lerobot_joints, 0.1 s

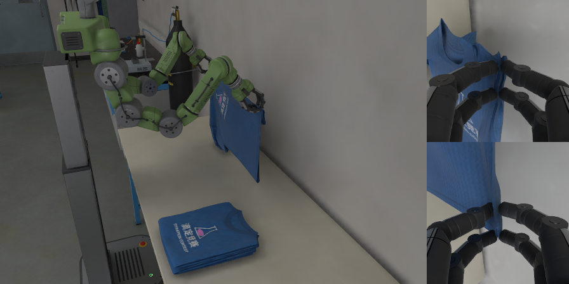R joints 15 16 42 87 144 128 126, 655 -303 444, 68 -1 -73, 73 -1 68, 0, tips 18 -8 144, 18 8 144, -18 9 144, -18 -8 143. L joints 14 12 50 80 146 125 -53, 657 300 445, 68 -1 -74, 74 0 68, 0, tips 18 10 145, 18 -6 143, -18 -7 144, -18 9 145. Torso joints 837. Base. Camera -1 -1530 982, 31 83 -46, 94 -35 0
{"right_j1.pos": 14.5, "right_j2.pos": 16.0, "right_j3.pos": 41.7, "right_j4.pos": 87.1, "right_j5.pos": 143.7, "right_j6.pos": 128.4, "right_j7.pos": 125.8, "right_grip.pos": 0, "right_thumb_x.pos": 18.2, "right_thumb_y.pos": -7.8, "right_thumb_z.pos": 143.7, "right_index_x.pos": 18.4, "right_index_y.pos": 8.3, "right_index_z.pos": 143.7, "right_middle_x.pos": -18.4, "right_middle_y.pos": 8.5, "right_middle_z.pos": 143.7, "right_ring_x.pos": -18.4, "right_ring_y.pos": -7.6, "right_ring_z.pos": 143.4, "left_j1.pos": 14.4, "left_j2.pos": 12.2, "left_j3.pos": 50.4, "left_j4.pos": 79.6, "left_j5.pos": 146.4, "left_j6.pos": 125.0, "left_j7.pos": -53.0, "left_grip.pos": 0, "left_thumb_x.pos": 18.5, "left_thumb_y.pos": 10.0, "left_thumb_z.pos": 144.7, "left_index_x.pos": 18.4, "left_index_y.pos": -6.5, "left_index_z.pos": 143.3, "left_middle_x.pos": -18.4, "left_middle_y.pos": -7.1, "left_middle_z.pos": 143.9, "left_ring_x.pos": -18.4, "left_ring_y.pos": 9.3, "left_ring_z.pos": 144.6, "t1.pos": 836.7, "forward.pos": 0.0, "left.pos": 0.0, "turn_left.pos": 0.0}

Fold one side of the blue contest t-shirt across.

{"right_j1.pos": 15.0, "right_j2.pos": 11.7, "right_j3.pos": 42.6, "right_j4.pos": 90.0, "right_j5.pos": 142.8, "right_j6.pos": 129.9, "right_j7.pos": 124.4, "right_grip.pos": 0, "right_thumb_x.pos": 18.3, "right_thumb_y.pos": 16.1, "right_thumb_z.pos": 129.0, "right_index_x.pos": 18.4, "right_index_y.pos": -26.2, "right_index_z.pos": 120.4, "right_middle_x.pos": -18.4, "right_middle_y.pos": -25.4, "right_middle_z.pos": 120.5, "right_ring_x.pos": -18.4, "right_ring_y.pos": 25.1, "right_ring_z.pos": 121.0, "left_j1.pos": 15.0, "left_j2.pos": 7.6, "left_j3.pos": 51.3, "left_j4.pos": 82.5, "left_j5.pos": 145.7, "left_j6.pos": 126.3, "left_j7.pos": -54.3, "left_grip.pos": 0, "left_thumb_x.pos": 18.4, "left_thumb_y.pos": -15.7, "left_thumb_z.pos": 129.6, "left_index_x.pos": 18.4, "left_index_y.pos": 27.0, "left_index_z.pos": 119.6, "left_middle_x.pos": -18.4, "left_middle_y.pos": 27.7, "left_middle_z.pos": 119.3, "left_ring_x.pos": -18.4, "left_ring_y.pos": -27.1, "left_ring_z.pos": 119.3, "t1.pos": 836.7, "forward.pos": 0.0, "left.pos": 0.0, "turn_left.pos": 0.0}
